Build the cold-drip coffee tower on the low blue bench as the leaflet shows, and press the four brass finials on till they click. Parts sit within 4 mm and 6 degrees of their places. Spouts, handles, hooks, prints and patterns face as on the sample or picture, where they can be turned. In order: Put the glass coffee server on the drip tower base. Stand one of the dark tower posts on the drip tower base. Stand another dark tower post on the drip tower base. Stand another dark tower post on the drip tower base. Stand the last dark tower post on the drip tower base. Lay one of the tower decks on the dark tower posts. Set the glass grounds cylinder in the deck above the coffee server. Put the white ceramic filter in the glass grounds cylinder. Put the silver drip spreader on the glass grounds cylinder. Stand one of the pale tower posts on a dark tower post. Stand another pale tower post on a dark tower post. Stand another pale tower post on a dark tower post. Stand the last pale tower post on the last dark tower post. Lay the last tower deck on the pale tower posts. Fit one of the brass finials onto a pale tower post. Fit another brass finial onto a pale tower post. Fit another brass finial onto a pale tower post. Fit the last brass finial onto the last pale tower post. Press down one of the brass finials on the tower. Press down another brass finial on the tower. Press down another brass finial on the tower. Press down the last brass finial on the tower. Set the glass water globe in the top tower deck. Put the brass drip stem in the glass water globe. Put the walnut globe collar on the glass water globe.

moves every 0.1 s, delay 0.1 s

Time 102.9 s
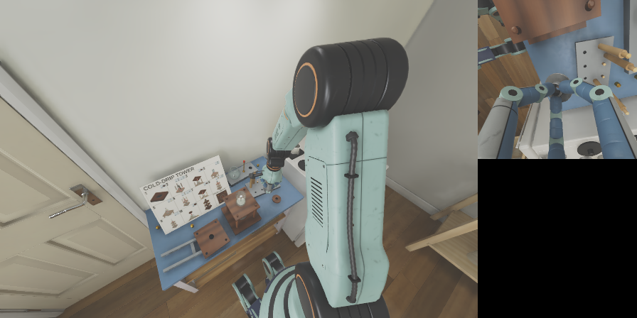C546 R532655354500600500527500596011t500487644i513504644m487505644e533520305

R457474482499496500500t500511494i481495490
R458475482499496501500
R461479483499497501500
R464484485500497501500
R474495490
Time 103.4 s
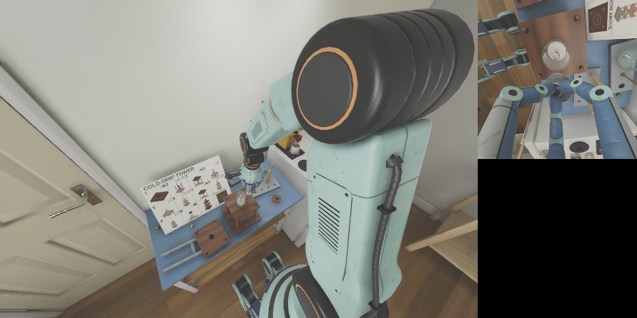C546 R509641345500600500520500598011t500487644i513504644m487505644e529513290

R486505495499499501500t500509495i484496492m514494493
R494506498t500507496i486497493m512496494
R498502500t500506497i487498494m511496495
hold
hold
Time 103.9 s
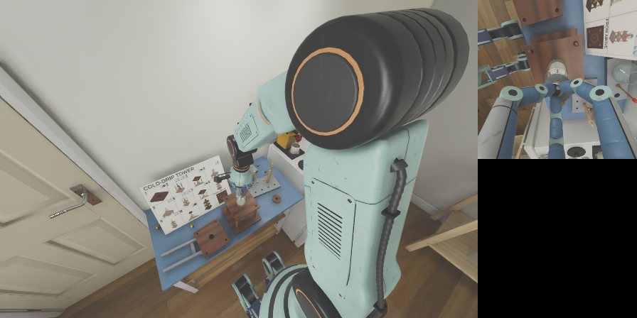C546 R501641341499600499518501598011t500487644i513505644m487505644e527513290

R500501501495500501500
R501501502491500501500
R501502504488500501500
R500502504485500502500
R500502504483500502500
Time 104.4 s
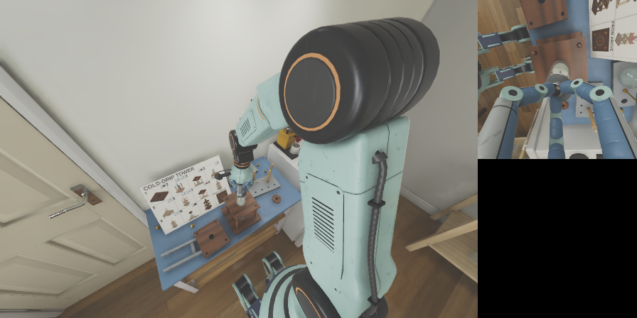C546 R502642342498599488518512598011t500487644i513505644m486505644e526516295

R501502504484500502500
R501503504486500502500
R500503503488500502500
R500502501493500501500
hold
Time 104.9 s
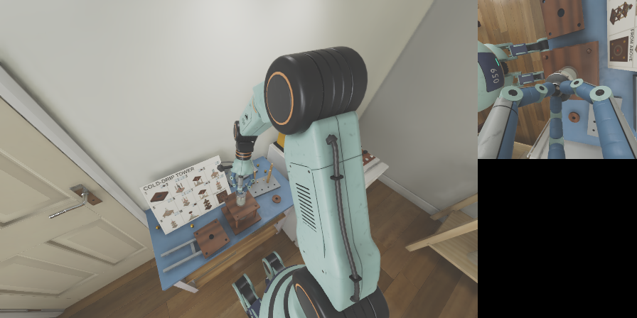C546 R502643343494592461516540590011t500487644i513505644m486505645e524524308

hold
R500505500500500498500
R500511500500500497500
R500512500
R500509500
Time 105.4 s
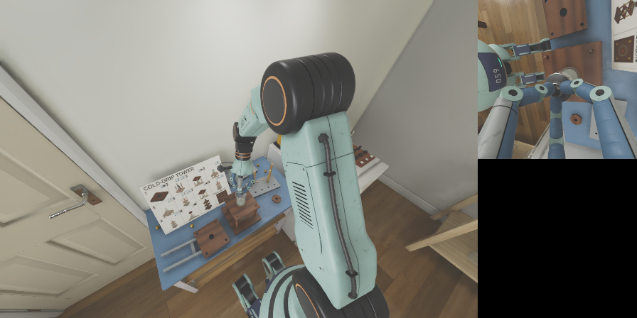C546 R502645343496591459517541589011t500487644i513505644m486505645e523526310

R500505500
hold
hold
Rt500505497i491498496m510497495
Rt500502499i497499499m503499499
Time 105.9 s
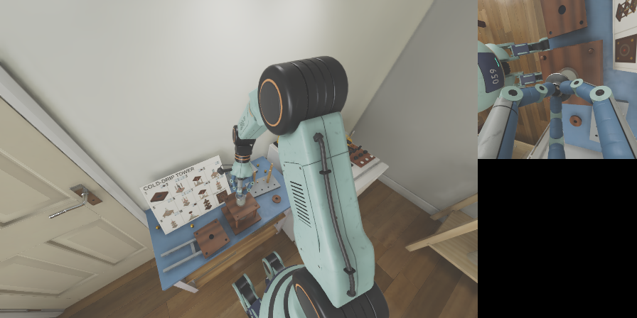C546 R502648343496591459517541590011t500487644i513505644m486505645e522527312

Rt500499500i501500500m499500500
Rt500496500i502502500m497501500
Rt500495500i503503500m496502500
hold
Rm498502500
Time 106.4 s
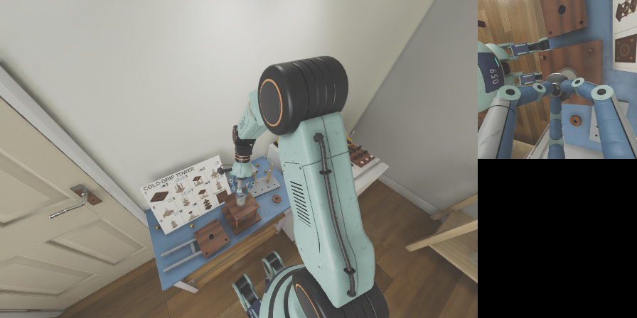C546 R502648343496591459517541590017t500484644i515506644m484506645e522527312

Ri502502500
Ri502502500
hold
Ri502501501
hold
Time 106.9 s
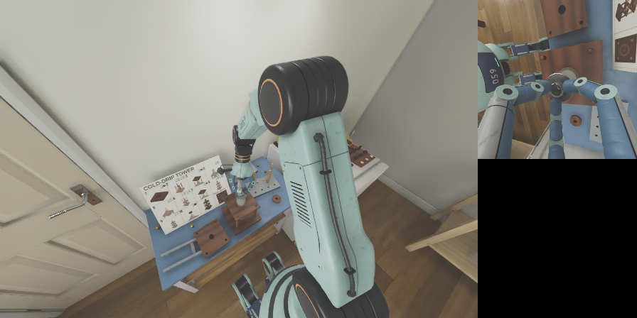C546 R502648343496591459517541590021t500482644i517508643m482507644e522527312

hold
R501492501501500500500t500496502i502503502m500503501
R502486504502501499500t500502500i495499499m507498498
R506490514504504498500t500509496i486493493m515493492
R510500525507507497500t500514494i482490490m518490490
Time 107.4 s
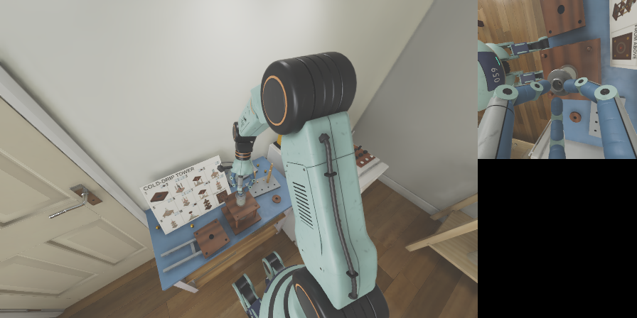C546 R502644345496592461519539590018t500482644i515508644m485508644e523525310

R514509535510510496500t500494503i507504504m492505504
R516515541512511496500
R516518543512512496500
R517520544513513496500
R516523541513512497500
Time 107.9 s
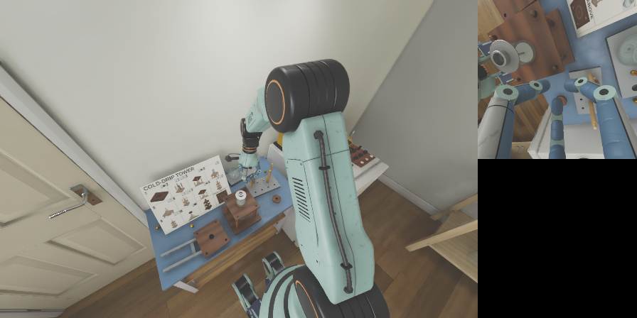C546 R511651366497598480539519590026t500479646i518510646m482510646e525529315

R515524538513512497500t500499500
R511523529511510498500i500501500
R507521518509507499500
R503512508
R501504502502501500500
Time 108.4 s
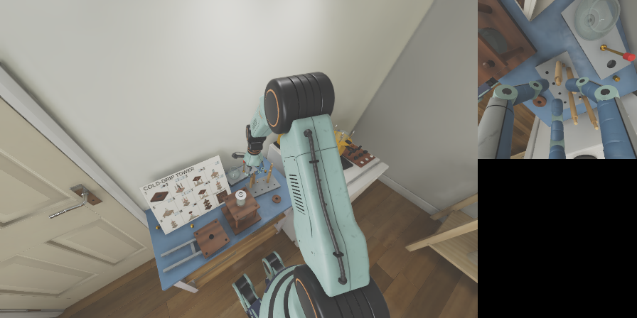C546 R517662382499600499555501583028t500478646i519511646m481511646e526536323

hold
hold
R500509499
R500517498500500499500
R500519499
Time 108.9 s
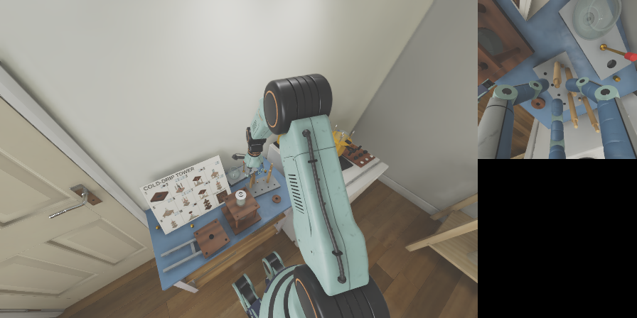C546 R517665382499600500556501583028t500478646i519511646m481511646e526537324

R500518499
R500516500
R500513500
R500507500
hold
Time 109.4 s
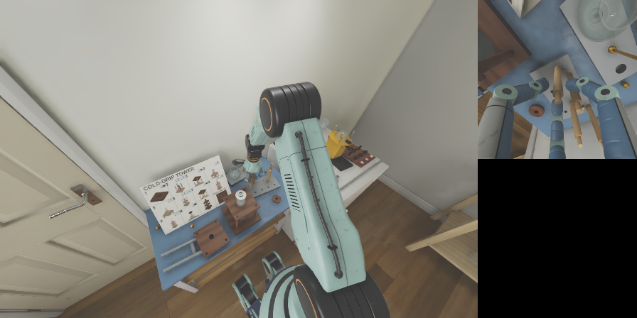C546 R517674382500600500556500583028t500478646i519511646m481511646e525542328

hold
hold
Rt500505500i496498500m504498500
hold
Rt500505500i496497500m504498500
Rt500505500i496497500m504498500
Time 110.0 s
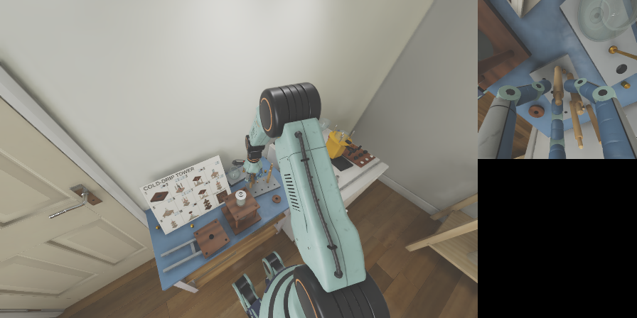C546 R517674381500600500556500583021t500482646i516510647m484509646e525542328

Rt500504500i496497500m504498500
Rt500505500i496498500m504498500
Rt500505500i495498500m504498500
Rt500501500i499499500m501500500
Rt500511494i485491490m515491491
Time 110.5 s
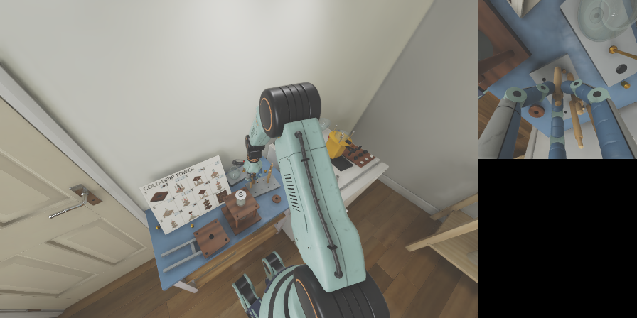C546 R517674381500600500556500583012t500487647i512508648m487508647e525542328

Rt500522486i472483478m528484479
Rt500529479i465479467m535480468
hold
hold
R500489500t500527481
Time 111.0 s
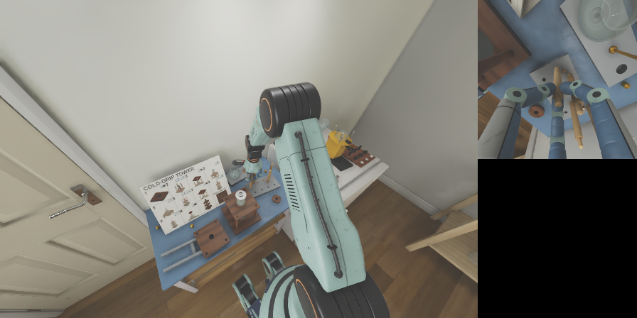C546 R517674381500600500556500583008t500489645i511506646m489507646e525542328

R500477500
R502466496
R504459491
R509457482500499500500
R513461473
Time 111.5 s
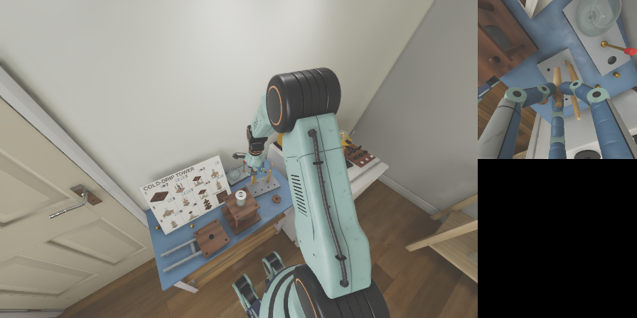C546 R518658379500600500556500583008t500489645i511507646m489507646e527533321

R518468464500499500500
R520476459
R519482455499499500500
R515484453
R505483452499499499500
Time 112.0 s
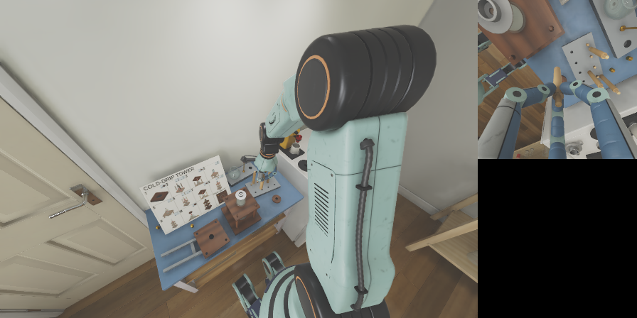C546 R528643357499600501554500584008t500489645i511507646m489507646e532517300

R492483453499498499500
R478483459
R467484465499499500500
R458485470
R455488475499499500500
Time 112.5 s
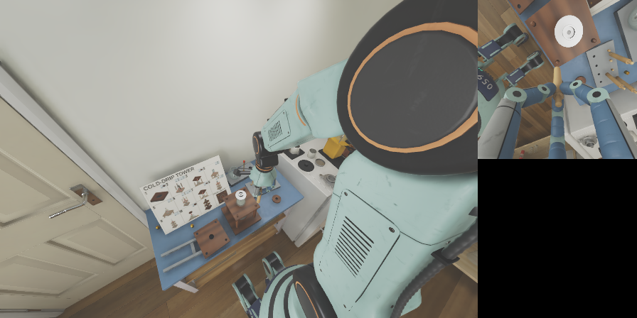C546 R518634335500600501552499585008t500489645i511507646m489507646e534509278

R455492478
R459496481499499501500
R470504487
R483511493
R493509498
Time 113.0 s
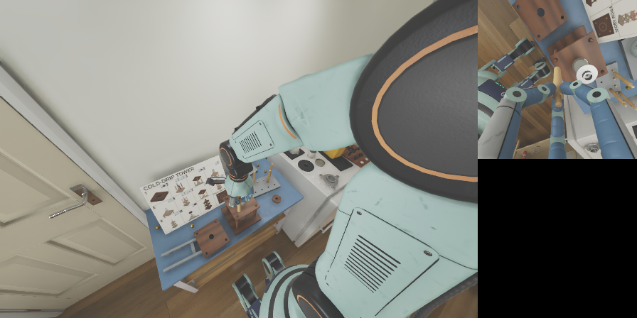C546 R499632325501600500551500586008t500489645i511507646m489507646e534508274

hold
hold
hold
R499508500
R499515499
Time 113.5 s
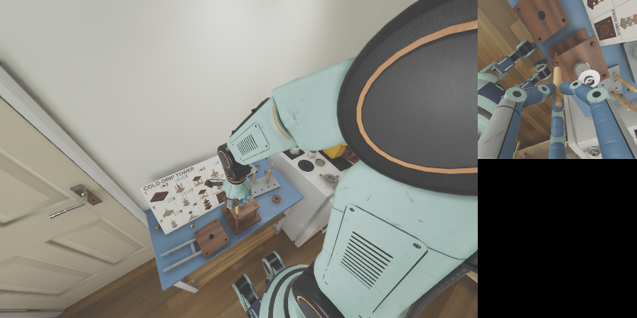C546 R498634325500600500551500586008t500489645i511507646m489507646e533508276

R499515500
R499511500
R500509500
R500508499
R500509499
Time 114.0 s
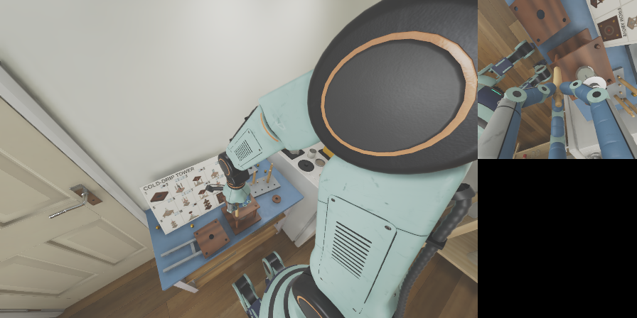C546 R497641325500600500551500586008t500489645i511507646m489507646e529510281

R500511499
R500513499
R500514499500499500500
R500512499
hold
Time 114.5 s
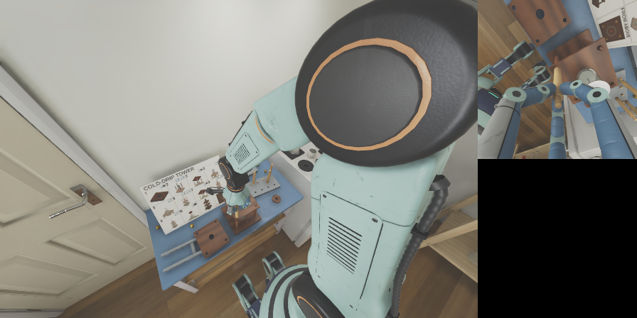C546 R497644325500600500550500587007t500490645i510506645m489507645e527511283

R500511500
hold
R500510500t500521487i473484479m527484480
R500506500t500507497i490494495m510494495
R500502500t500499500i501500500m499500500
R500502500t500497500i502501500m498501500
Rt500496500i503502500m497502500
Rt500492500i507504500m494504500
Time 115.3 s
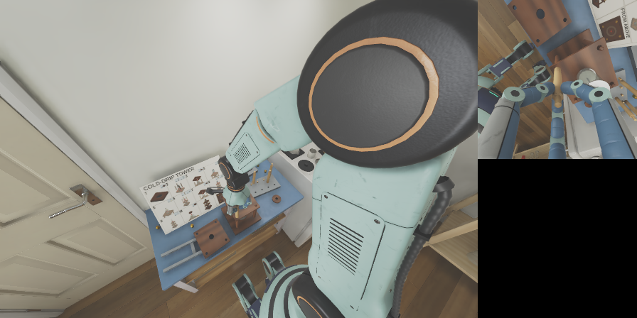C546 R497644324500600500550500587012t500487645i512507646m487508645e528511283

Rt500492501i507504501m493504501
Ri505502501m496502501
R500497500
R500485500
R500473501
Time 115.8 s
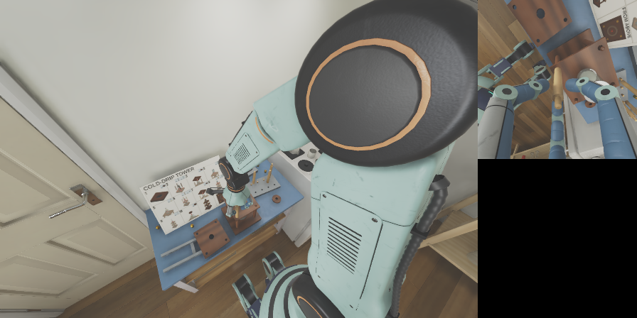C546 R497644324500600500550500587028t500478646i519511646m481511646e528511283

R501468503
R504469509500501500500
R508481523
R513496536
R516510545499501500500
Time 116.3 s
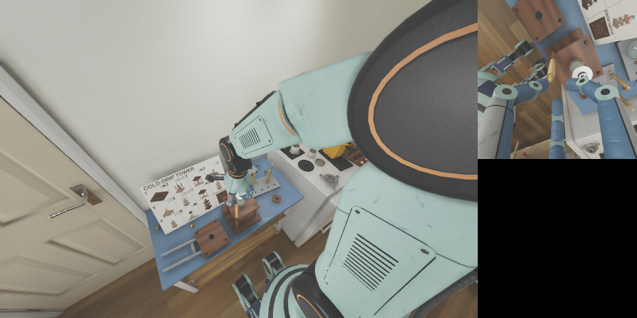C546 R499630330499600500551500586028t500478646i519511646m481511646e533508275

R518517547500502500500
R518522548
R518524548501501499500
R517525546501501499500
R517527547501502500500
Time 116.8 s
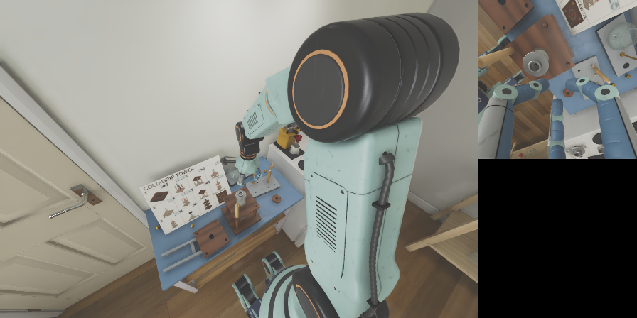C546 R508639354500600499553501585028t500478646i519511646m481511646e528515295

R517527546
R517527545501501500500
R516528543501501500500
R515529540501501500500
R511527531501501500500
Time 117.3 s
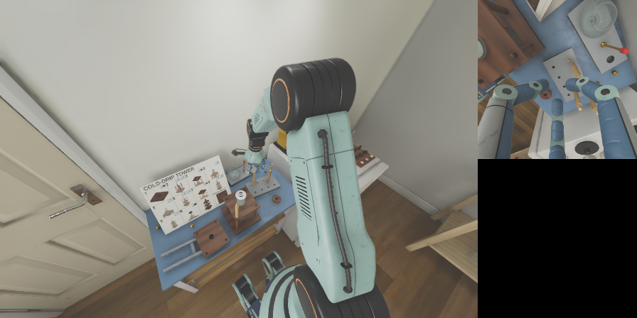C546 R518653379499600499555501584028t500478646i519511646m481511646e528530318

R507523521
R503513510
hold
hold
hold
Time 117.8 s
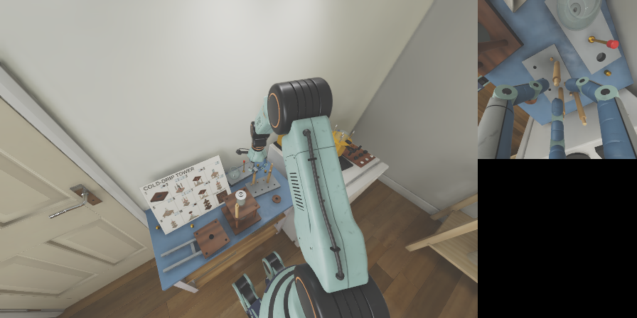C546 R522663389499600499556501583028t500478646i519511646m481511646e529539327

R499509499
R499518499501501499500
R499520499
R499517500500500500500
R500515500
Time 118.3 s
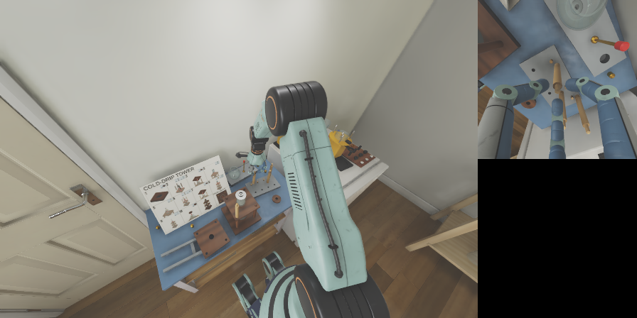C546 R521668389500600500556500583028t500478646i519511646m481511646e528542329

R500513500
hold
R500502500
R500500500
hold
Rt500504500i496498500m504498500
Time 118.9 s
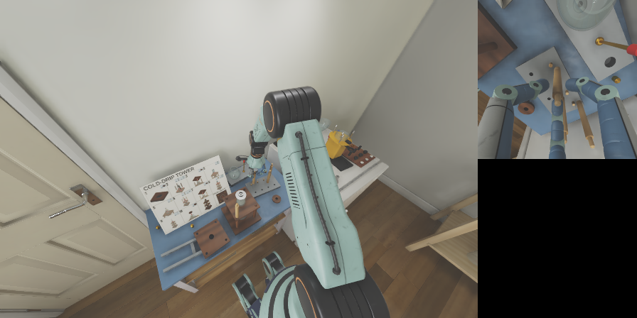C546 R521674389500600500556500583028t500478646i519511646m481511646e528545331

hold
Rt500504500i496498500m504498500
Rt500504500i496498500m504498500
Rt500504500i496498500m504498500
Rt500504500i496498500m504498500
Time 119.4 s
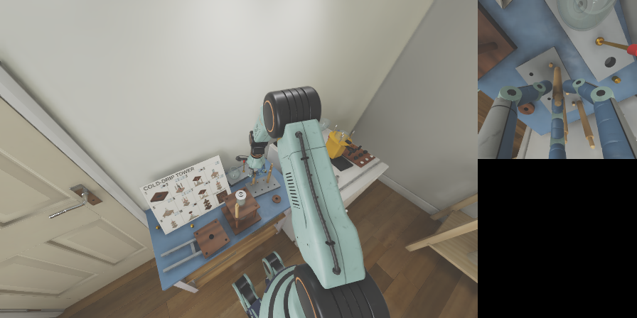C546 R521674389500600500556500583017t500484646i514508647m486508646e528545331

Rt500504500i496497500m504497500
Rt500504500i499500500m500499500
Rt500505497i492495495m508495495
Rt500516490i478487484m522487484
Rt500526482i467481471m533481471
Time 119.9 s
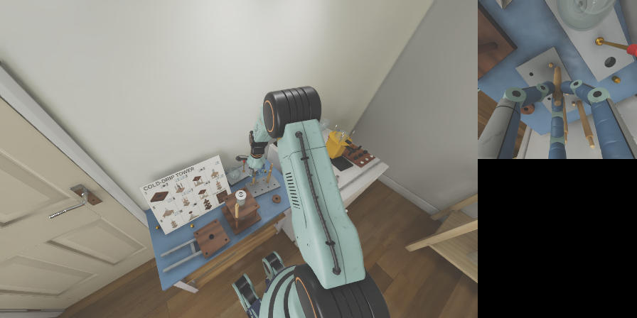C546 R521674389500600500556500583010t500487646i511507646m488507646e528545331

Rt500528481i466480469m534481469
hold
hold
R500489500t500526482m533481470
R499477499
R494467492500499500500
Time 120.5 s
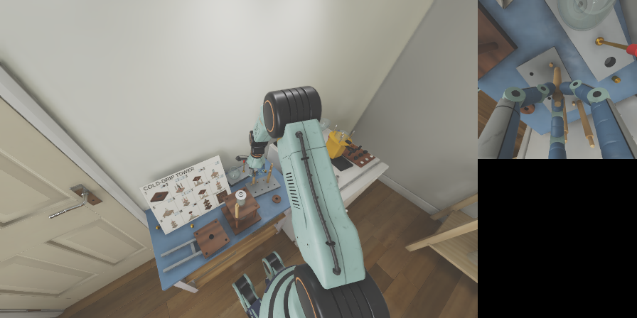C546 R521672388500600500556500583008t500489645i510506645m490506645e528544330

R488463485
R481462478500499500500
R476464472500498500500
R473469468
R471471466499499500500
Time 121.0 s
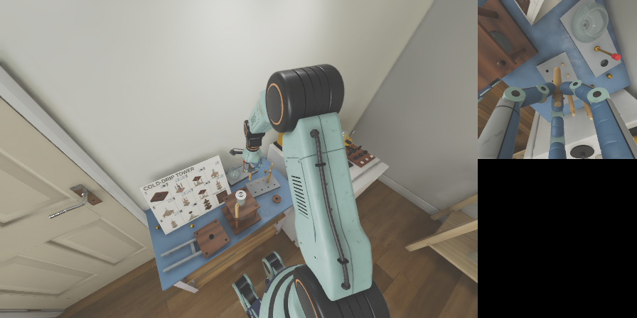C546 R513653379500600501554499584008t500489645i510506645m490506645e526530317

R470473465499499500500
R470475465499498500500
R469476464
R469477463499499500500
R472481466499498500500
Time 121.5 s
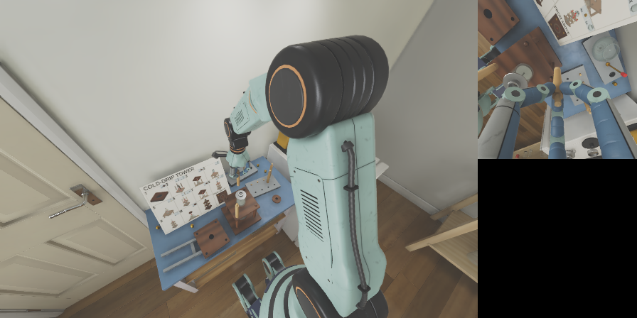C546 R497638360500600501552499585008t500489645i510506645m490506645e523518299

R473486469
R481497478
R490506489
R496506496
hold
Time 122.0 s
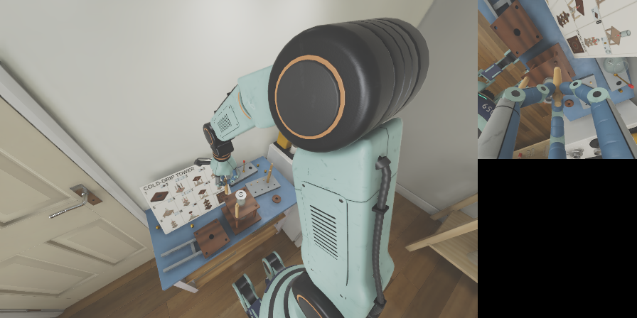C546 R485633346500600500550500586008t500489645i510506645m490506645e523515291

hold
hold
R501508501
R500515500
R500516500
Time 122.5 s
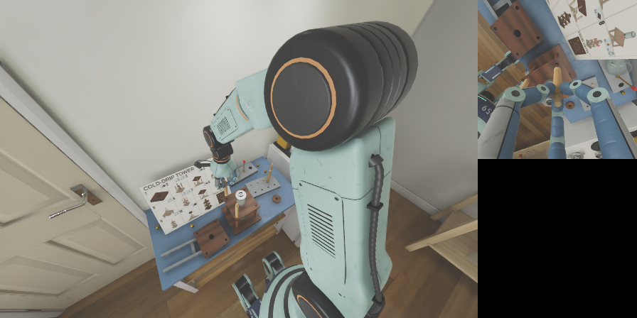C546 R485636346500600500550500586008t500489645i510506645m490506645e522515292

R500513500
R500510500
R500508500
R501509500
R501511499
